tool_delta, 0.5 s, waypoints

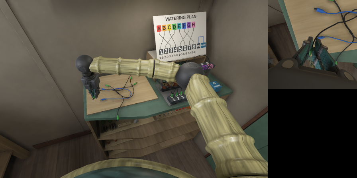R -241 547 521, -3 99 10, 98 5 -19, 10. Base. Camera 1520, 0 70 72, 100 0 0

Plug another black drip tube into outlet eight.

R535525383514523474490 B500500500
